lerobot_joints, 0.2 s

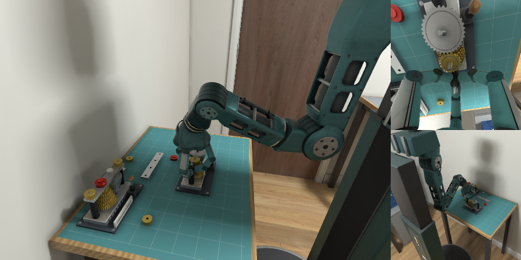R joints -11 -4 120 -28 -90 -135, 384 12 62, -3 3 -100, -76 64 4, 11, tips 0 -15 136, 11 6 136, -12 7 136. Torso joints 723. Base. Camera 287 497 461, 16 -87 -47, -98 -20 3
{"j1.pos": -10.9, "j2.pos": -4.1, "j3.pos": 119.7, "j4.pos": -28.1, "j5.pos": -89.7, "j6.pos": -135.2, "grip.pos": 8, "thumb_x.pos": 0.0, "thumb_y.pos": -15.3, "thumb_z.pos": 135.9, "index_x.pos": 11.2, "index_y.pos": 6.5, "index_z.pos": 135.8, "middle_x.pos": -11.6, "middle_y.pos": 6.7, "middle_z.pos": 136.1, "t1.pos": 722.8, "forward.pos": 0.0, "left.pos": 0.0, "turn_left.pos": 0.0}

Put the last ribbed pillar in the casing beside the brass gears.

{"j1.pos": -10.9, "j2.pos": -3.9, "j3.pos": 120.0, "j4.pos": -28.1, "j5.pos": -90.1, "j6.pos": -135.5, "grip.pos": 9, "thumb_x.pos": 0.0, "thumb_y.pos": -16.2, "thumb_z.pos": 135.9, "index_x.pos": 12.2, "index_y.pos": 7.5, "index_z.pos": 135.8, "middle_x.pos": -12.6, "middle_y.pos": 7.7, "middle_z.pos": 136.1, "t1.pos": 722.8, "forward.pos": 0.0, "left.pos": 0.0, "turn_left.pos": 0.0}
